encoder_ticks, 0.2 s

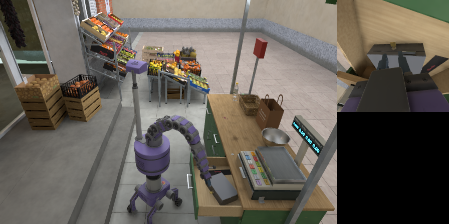R joints 87 18 1 25 19 3 97, 71 -599 144, 8 -32 -94, 41 87 -26, 30. Torso joints 109. Base. Camera -1038 -1128 1589, 64 56 -53, 66 -75 0
3043,2248,2054,2328,2265,2086,3153,30,109,0,0,2048

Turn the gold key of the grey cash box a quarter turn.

3028,2257,2064,2330,2264,2067,3143,30,109,0,0,2048
